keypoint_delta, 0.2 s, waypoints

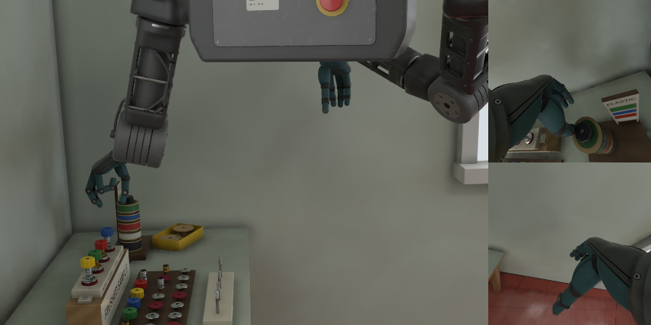R 201 224 1630, 0 100 0, 33 0 94, 96, tips 15 -12 123, 21 106 124, 4 106 125, -13 107 122. L -341 440 1620, 0 100 -1, 95 0 32, 40, tips 6 -18 123, 24 -73 125, 6 -74 125, -10 -40 66. Base. Camera 591, -1 21 98, 100 3 0

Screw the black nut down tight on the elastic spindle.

R499499501 L495500519495500501505500503t509495501i500499500m500499500r500500499 B500500500
